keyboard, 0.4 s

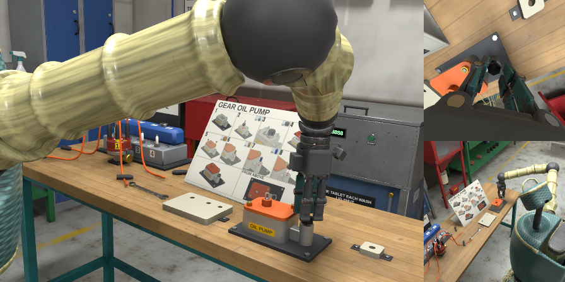R 229 353 854, 0 100 0, 12 0 -99, 31. Camera 447, 1 23 97, 100 -3 0

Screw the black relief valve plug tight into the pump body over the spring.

> d1 f8 q35
